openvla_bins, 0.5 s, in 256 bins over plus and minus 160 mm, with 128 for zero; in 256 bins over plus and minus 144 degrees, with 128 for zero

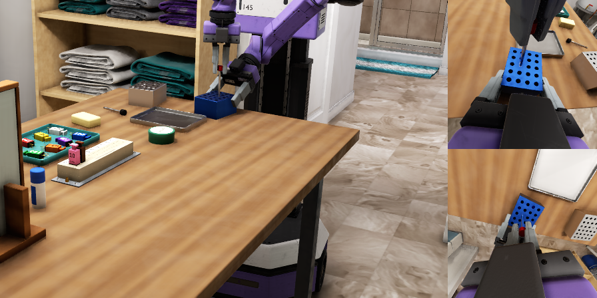R -10 -214 1791, -5 94 34, -100 -4 -3, 15. L -3 -141 1849, -52 71 -48, -81 -23 53, 75. Camera 524, 5 -94 -33

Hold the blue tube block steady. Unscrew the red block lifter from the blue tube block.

128 130 129 128 130 128 75 128 128 128 128 128 128 175
